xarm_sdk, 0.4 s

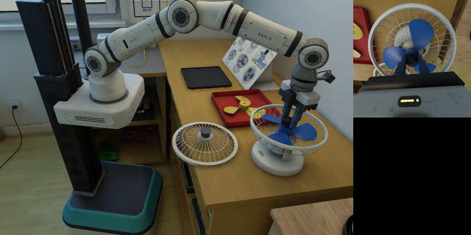R 742 -200 166, -1 0 -100, 46 -89 -1, 30. Base. Camera 464 -886 630, -10 81 -58, 99 13 2
arm.set_servo_cartesian([742.4, -200.3, 165.5, -179.7, 0.3, 27.2])
arm.set_gripper_position(233)
base.move(0.0, 0.0, 0.0)

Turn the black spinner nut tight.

arm.set_servo_cartesian([741.4, -200.7, 165.1, -180.2, 0.6, -25.3])
arm.set_gripper_position(196)
base.move(0.2, 0.0, 0.0)
